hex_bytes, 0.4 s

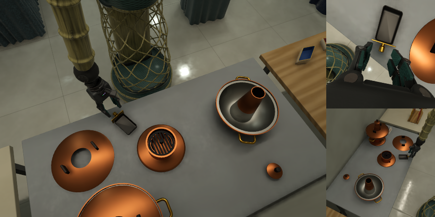R -221 816 402, 19 97 -16, -66 1 -75, 52. Base. Camera 882, 2 90 44, 100 -2 0

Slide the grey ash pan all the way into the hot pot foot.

7CD81D9E47F66697FFA96800800800
